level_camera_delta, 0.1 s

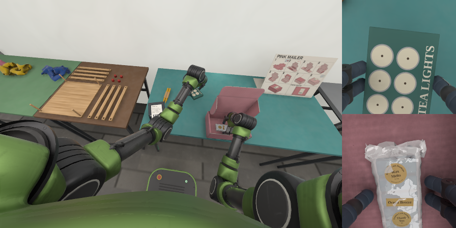R 376 728 341, 0 100 0, -11 0 -99, 61, tips 0 -40 146, 12 39 147, -12 39 147. L 168 614 580, -11 97 21, 89 0 46, 75, tips 0 47 146, 12 -45 147, -12 -45 147. Base. Camera 1549, 0 85 53, 100 0 0

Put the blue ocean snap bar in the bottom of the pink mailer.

R499500500500500500503t500499500i500502500m500502500 L500500500500500500485t500491500i500507500m500509500 B500500500
